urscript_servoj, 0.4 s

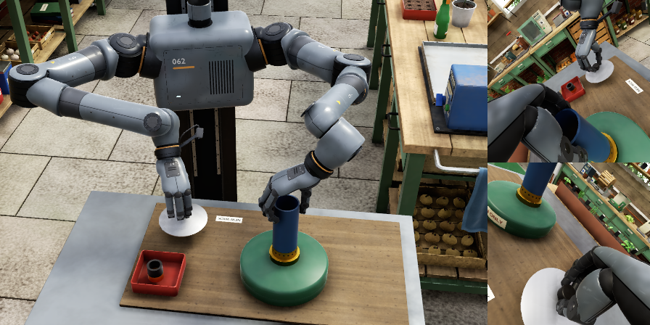R joints 77 72 -73 125 -122 68 -108, 483 -90 100, 1 0 -100, 99 12 1, 19, tips 17 28 123, 25 64 125, 6 64 125, -13 57 121. L joints 85 51 -61 65 123 -85 -61, 650 140 221, -1 0 -100, 9 100 -1, 53, tips 19 -11 124, 27 -81 125, 6 -80 125, -15 -72 121. Torso joints 599. Base. Camera 1660 -72 1143, -79 9 -61, 12 99 -1
servoj([1.3426, 1.2543, -1.2786, 2.1823, -2.1372, 1.1865, -1.8912]) # right
rq_move(204) # right
set_thumb([0.017, 0.028, 0.123]) # right
set_index([0.025, 0.064, 0.125]) # right
set_middle([0.006, 0.064, 0.125]) # right
set_ring([-0.013, 0.057, 0.121]) # right
servoj([1.4819, 0.8926, -1.0715, 1.1365, 2.1528, -1.4893, -1.0635]) # left
rq_move(115) # left
set_thumb([0.019, -0.011, 0.124]) # left
set_index([0.027, -0.081, 0.125]) # left
set_middle([0.006, -0.080, 0.125]) # left
set_ring([-0.015, -0.072, 0.121]) # left
set_torso([0.599])
set_base([0.000, 0.000, 0.0000])

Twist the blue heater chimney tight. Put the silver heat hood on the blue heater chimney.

servoj([1.4930, 1.1243, -1.1887, 2.0042, -1.9549, 1.3004, -2.0093]) # right
rq_move(243) # right
set_thumb([0.020, 0.046, 0.117]) # right
set_index([0.024, 0.052, 0.122]) # right
set_middle([0.006, 0.058, 0.123]) # right
set_ring([-0.014, 0.057, 0.121]) # right
servoj([1.4879, 0.8886, -1.0674, 1.1262, 2.1552, -1.5049, -1.0719]) # left
rq_move(92) # left
set_thumb([0.019, -0.006, 0.124]) # left
set_index([0.027, -0.087, 0.125]) # left
set_middle([0.006, -0.086, 0.125]) # left
set_ring([-0.016, -0.079, 0.121]) # left
set_base([0.000, 0.000, 0.0003])
